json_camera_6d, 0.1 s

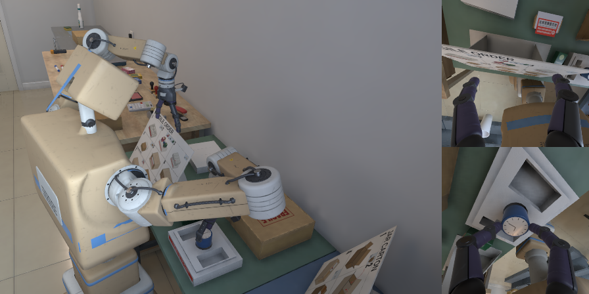R -51 277 1061, -25 79 56, -45 42 -79, 47, tips 0 -32 146, 0 32 146. L -207 -97 1268, -6 87 50, 65 41 -64, 126, tips 0 75 146, 0 -74 147. Base. Camera 1684, 5 -87 -50
{"right": {"position": [-0.051, 0.277, 1.061], "rotation": [0.859, 0.449, -0.248, -0.446, 0.417, -0.792], "gripper": 0.047, "thumb": [0.000, -0.032, 0.146], "index": [0.000, 0.032, 0.146]}, "left": {"position": [-0.207, -0.097, 1.268], "rotation": [0.757, -0.288, 0.587, 0.652, 0.409, -0.639], "gripper": 0.126, "thumb": [0.000, 0.075, 0.146], "index": [0.000, -0.074, 0.147]}, "base": [0.000, 0.000, 0.000]}

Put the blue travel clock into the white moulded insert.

{"right": {"position": [-0.051, 0.282, 1.064], "rotation": [0.859, 0.449, -0.247, -0.446, 0.417, -0.792], "gripper": 0.032, "thumb": [0.000, -0.006, 0.138], "index": [0.000, -0.004, 0.133]}, "left": {"position": [-0.207, -0.097, 1.267], "rotation": [0.757, -0.288, 0.587, 0.651, 0.408, -0.639], "gripper": 0.126, "thumb": [0.000, 0.075, 0.146], "index": [0.000, -0.074, 0.147]}, "base": [0.000, 0.000, 0.000]}
